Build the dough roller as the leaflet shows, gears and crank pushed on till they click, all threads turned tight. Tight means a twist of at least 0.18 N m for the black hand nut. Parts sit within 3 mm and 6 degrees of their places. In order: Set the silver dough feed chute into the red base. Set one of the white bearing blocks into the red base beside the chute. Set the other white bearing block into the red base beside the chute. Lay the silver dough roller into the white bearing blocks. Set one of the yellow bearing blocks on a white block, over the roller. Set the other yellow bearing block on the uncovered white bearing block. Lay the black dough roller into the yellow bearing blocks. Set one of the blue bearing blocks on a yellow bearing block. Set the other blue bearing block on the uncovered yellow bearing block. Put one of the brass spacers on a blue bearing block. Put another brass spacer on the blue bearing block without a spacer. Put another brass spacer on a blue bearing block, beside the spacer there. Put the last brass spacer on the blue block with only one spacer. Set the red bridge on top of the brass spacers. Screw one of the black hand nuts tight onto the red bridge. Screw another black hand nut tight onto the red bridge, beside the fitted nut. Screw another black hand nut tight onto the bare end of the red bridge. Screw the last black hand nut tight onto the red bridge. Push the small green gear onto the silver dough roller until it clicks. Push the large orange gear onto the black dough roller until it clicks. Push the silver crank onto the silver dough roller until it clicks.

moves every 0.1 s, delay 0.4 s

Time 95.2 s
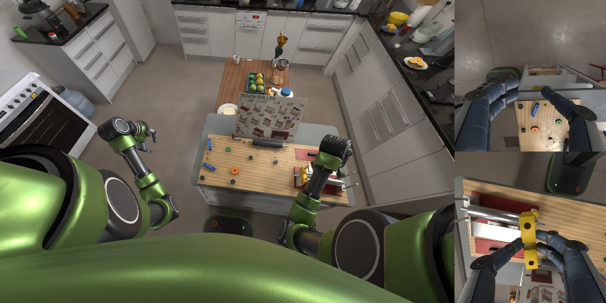C563 R611671315499600500400499490015t500483645i512515646m488515646e558656244 L402668345500600500527500596035t500526645i512474646m488474646e436655265 E508562

R567507491
R562512491
R545517493
R528518495500500499500
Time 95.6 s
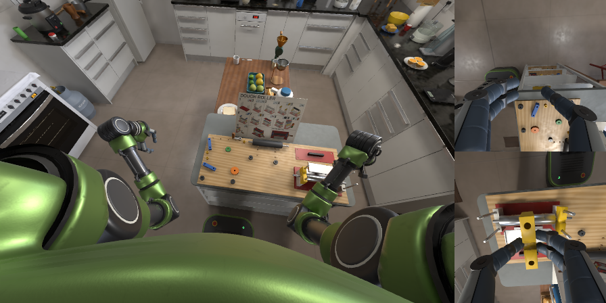C563 R635670313499600500401500514015t500483645i512515646m488515646e569654255 L402668345500600500527500596035t500526645i512474646m488474646e436655265 E508562

R511514497
hold
hold
R499499499
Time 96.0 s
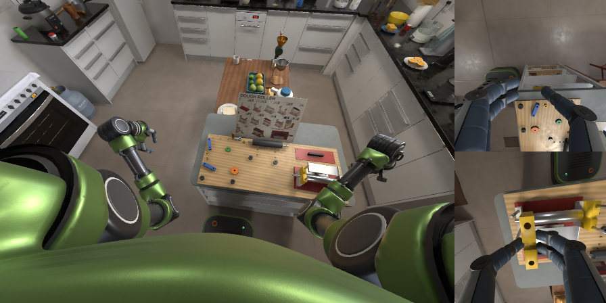C563 R654674310499600500401499517015t500483645i512515646m488515646e578651259 L402667345500600500527500596035t500526645i512474646m488474646e436655265 E508562

hold
hold
hold
hold
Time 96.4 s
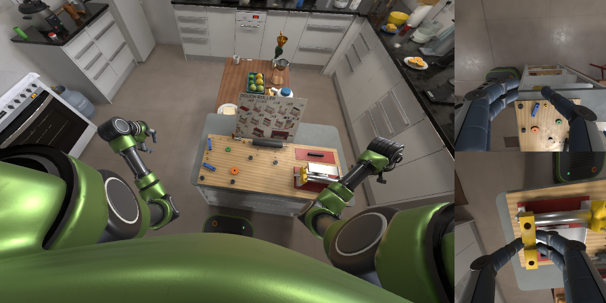C563 R656677310500600500402500517015t500483645i512515646m488515646e579651258 L402668345500600500527500596035t500526645i512474646m488474646e436655265 E508562

R498499499
hold
hold
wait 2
R500499499
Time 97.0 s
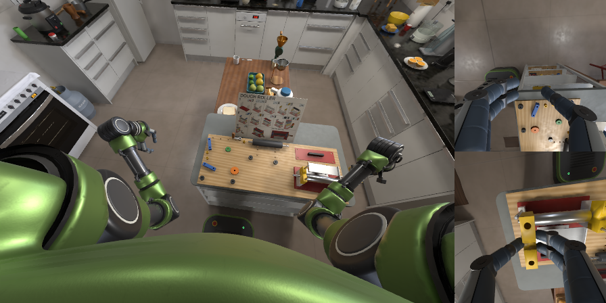C563 R656677310500600500401500517015t500483645i512515646m488515646e579651258 L402667345500600500527500596035t500526645i512474646m488474646e436655265 E508562

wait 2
R508499497500500501500
R516500495500500502500
R519501494
R516503495
R509504497500500501500
R504505498
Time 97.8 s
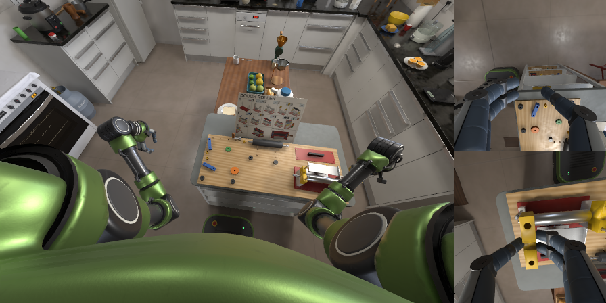C563 R657677310500600500401500517015t500483645i512515646m488515646e579651258 L402668345500600500527500596035t500526645i512474646m488474646e436655265 E508562

R500507498
R499510498
R498513499
R499515499
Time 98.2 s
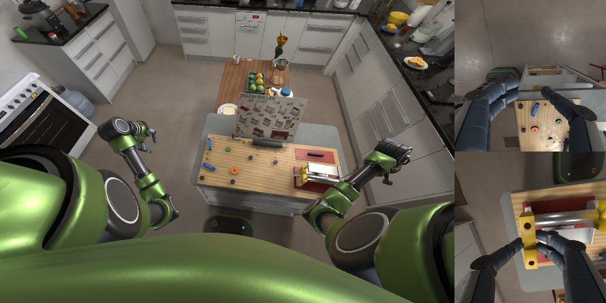C563 R662679309498600500402498517015t500483645i512515646m488515646e582649260 L402667345500600500527500596035t500526645i512474646m488474646e436655265 E508562

R499511499
hold
hold
hold
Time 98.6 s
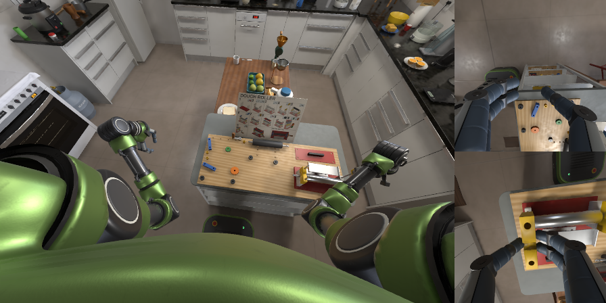C563 R662682309497600500402498517015t500483645i512515646m488515646e582649259 L402668345500600500527500596035t500526645i512474646m488474646e436655265 E508562

R499508499
R500519499
R499532499
R500537499
R499535499
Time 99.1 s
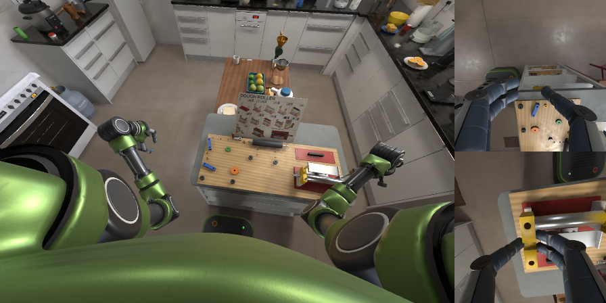C563 R662685309498600500402498517015t500483645i512515646m488515646e582650259 L402667345500600500527500596035t500526645i512474646m488474646e436655265 E508562

R500528499
R500519499
R499513499
R499509499
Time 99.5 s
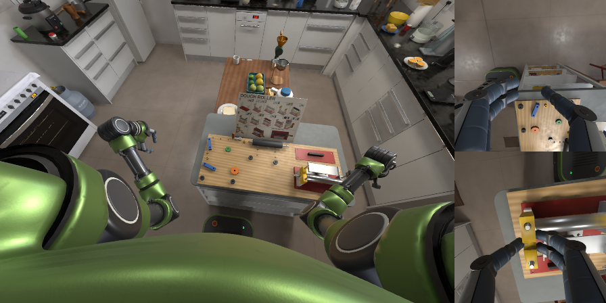C563 R662694309497600500402497517015t500483645i512515646m488515646e580650258 L402668345500600500527500596035t500526645i512474646m488474646e436655265 E508562

R499508499
hold
hold
hold
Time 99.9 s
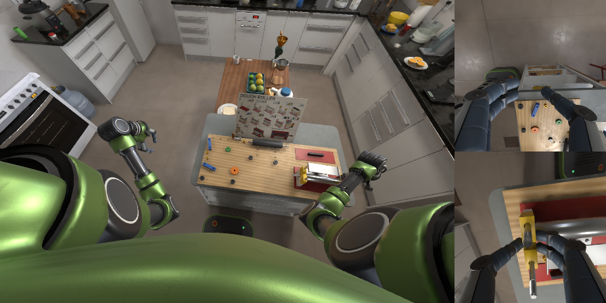C563 R662702309497600500402497517015t500483645i512515646m488515646e580651257 L402667345500600500527500596035t500526645i512474646m488474646e436655265 E508562

hold
Rt500505498i500495498m500495498
R500500499t500499500i500499500m500499500
Rt500499500i500501500m500501500
